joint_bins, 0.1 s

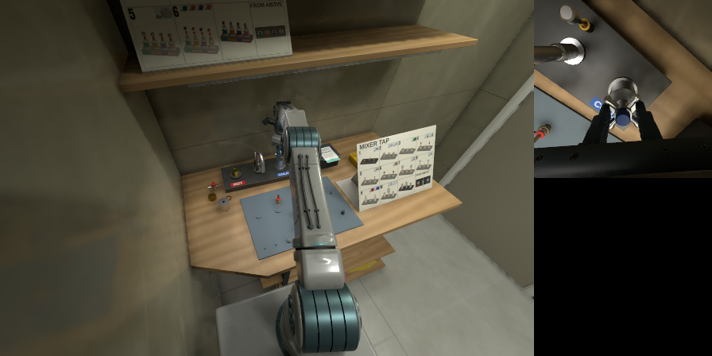R joints 15 67 2 43 -2 71 -58, 746 -168 122, 0 0 -100, 70 -71 0, 34. Torso joints 610. Base. Head -17 46. Camera 2 127 772, 67 -20 -72, -29 -96 0

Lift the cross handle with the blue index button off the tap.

130 125 128 130 128 129 126 56 128 128 128 128 128 128
